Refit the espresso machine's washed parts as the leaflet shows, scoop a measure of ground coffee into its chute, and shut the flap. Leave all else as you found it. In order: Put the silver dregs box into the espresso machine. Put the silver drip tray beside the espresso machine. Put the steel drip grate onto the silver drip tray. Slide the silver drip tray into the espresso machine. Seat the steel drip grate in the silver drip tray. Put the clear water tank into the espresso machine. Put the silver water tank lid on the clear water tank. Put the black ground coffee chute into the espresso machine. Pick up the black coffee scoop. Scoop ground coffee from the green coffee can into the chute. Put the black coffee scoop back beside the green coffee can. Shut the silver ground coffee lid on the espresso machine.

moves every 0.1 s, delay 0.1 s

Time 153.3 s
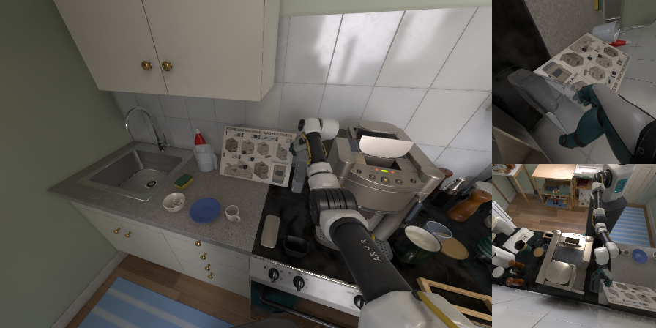C537 R569613423545572553411532532078t515500624i521593625m504593625r488594622l473595607e547587319

R498517500
R498510500
hold
hold
Rt500502500i500494500m500494500r500494500l500495502
Ri500488500m500488500r500488500l500489502
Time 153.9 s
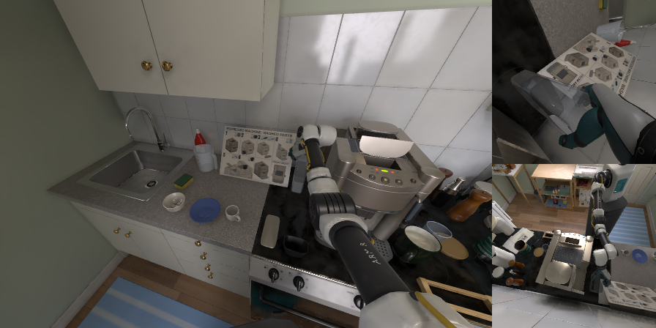C537 R569619423545572553411532531078t515500624i521593625m504593625r488594622l473595607e547589318

Ri500488500m500488500r500488500l500489501
Rt500503500i501500500m500497500r500495500l500496500
Rt500516501i500496500m500502500
Rt501529499i500490500m500499499
Rt502534497i499482499m500494499
